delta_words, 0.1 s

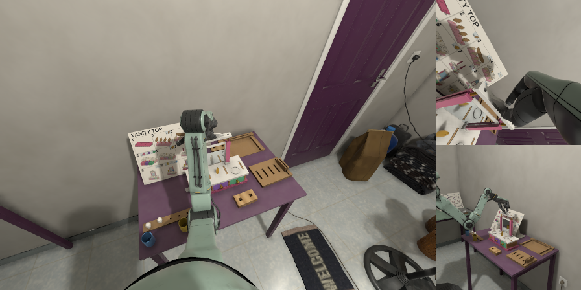R -23 489 586, 44 86 24, -28 -12 95, 0, tips 19 45 148, 22 67 150, 8 54 75, -14 51 67. Base. Head -23 43. Camera 805, 0 69 73, 100 0 0

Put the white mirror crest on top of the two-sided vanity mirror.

R right 1 down 1 near 3 tipaway 0 open 1t501509498i501492498m500500500r500499501 B500500500 E500500
